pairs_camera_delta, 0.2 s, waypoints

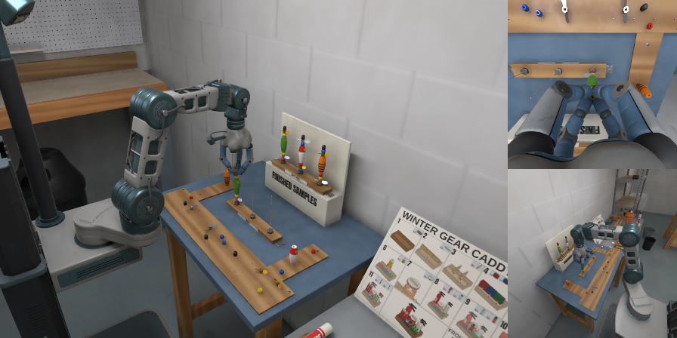R -60 2 1311, -1 88 47, 17 -47 87, 9, tips 0 -13 158, 14 0 158, 0 15 158, -13 0 158. Base. Camera 784, 1 -88 -47

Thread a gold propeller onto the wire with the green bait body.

position x=-10 y=-13 z=-6 rotation rx=+0.0 ry=+0.7 rz=+0.3 grip=+8 thumb thumb_x=+0 thumb_y=-6 thumb_z=-1 index index_x=+6 index_y=+0 index_z=-1 middle middle_x=+0 middle_y=+5 middle_z=-1 ring ring_x=-6 ring_y=+0 ring_z=-1 | base forward=+0 left=+0 turn_left=+0.0
